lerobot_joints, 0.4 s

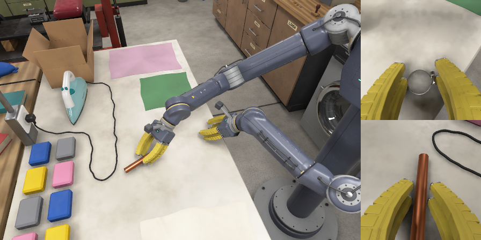R joints 44 32 -34 75 -160 61 -4, 834 -340 900, 75 12 -66, 16 -99 0, 26. L joints 54 -6 -79 85 -164 64 9, 538 -332 899, 34 -66 -67, -89 -46 0, 48. Camera 964 216 1698, -33 -60 -73, -87 50 -3
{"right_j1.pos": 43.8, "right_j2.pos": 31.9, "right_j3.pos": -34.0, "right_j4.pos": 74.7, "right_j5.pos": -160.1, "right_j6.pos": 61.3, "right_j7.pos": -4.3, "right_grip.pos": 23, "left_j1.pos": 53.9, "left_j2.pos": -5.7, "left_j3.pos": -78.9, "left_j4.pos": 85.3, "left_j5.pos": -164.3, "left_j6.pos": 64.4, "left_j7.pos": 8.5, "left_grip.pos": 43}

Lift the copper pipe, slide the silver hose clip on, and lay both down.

{"right_j1.pos": 43.7, "right_j2.pos": 31.8, "right_j3.pos": -34.0, "right_j4.pos": 74.4, "right_j5.pos": -160.0, "right_j6.pos": 61.1, "right_j7.pos": -4.4, "right_grip.pos": 9, "left_j1.pos": 53.8, "left_j2.pos": -5.7, "left_j3.pos": -78.9, "left_j4.pos": 85.2, "left_j5.pos": -164.3, "left_j6.pos": 64.2, "left_j7.pos": 8.5, "left_grip.pos": 38}
